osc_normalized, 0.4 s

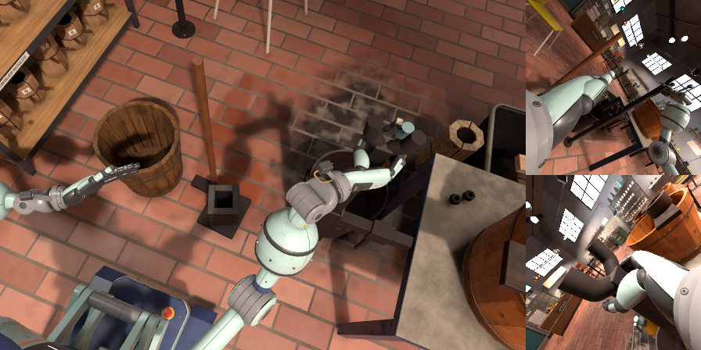R 742 -495 1051, 99 0 -11, 0 -100 -2, 40, tips 15 19 124, 21 75 125, 4 74 125, -13 76 122. L 468 46 800, -10 -100 0, -99 10 3, 28, tips 55 -104 75, 26 -140 101, 5 -154 102, -18 -145 97. Camera 291 -354 1719, 39 8 -92, 36 -93 7

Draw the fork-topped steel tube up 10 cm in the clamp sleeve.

[-0.001, 0.002, 0.011, 0.000, 0.000, 0.000, 0.33, 0.000, 0.022, 0.000, -0.001, 0.013, 0.000, 0.000, -0.028, 0.000, 0.000, -0.002, 0.000, 0.000, 0.000, 0.000, 0.000, 0.000, 0.000, 0.40, 0.000, 0.000, 0.000, 0.000, 0.000, 0.000, 0.000, 0.000, 0.000, 0.000, 0.000, 0.000]
